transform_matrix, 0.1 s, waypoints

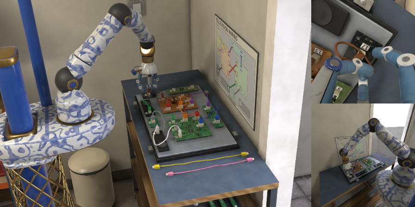R 431 268 59, -7 -9 -99, 3 100 -9, 25, tips 0 9 123, 23 13 146, -23 13 146. Base. Camera 105 -1632 1053, 16 86 -49, 97 -22 -6
matrix: -0.997 0.025 -0.066 0.431 0.031 0.996 -0.087 0.268 0.064 -0.089 -0.994 0.059; gripper: 0.025; thumb: 0.000 0.009 0.123; index: 0.023 0.013 0.146; middle: -0.023 0.013 0.146
base: 0.000 0.000 0.000

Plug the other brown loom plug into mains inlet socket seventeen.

matrix: -0.997 0.027 -0.066 0.431 0.032 0.996 -0.082 0.267 0.064 -0.084 -0.994 0.057; gripper: 0.030; thumb: 0.000 0.019 0.113; middle: -0.024 0.012 0.146
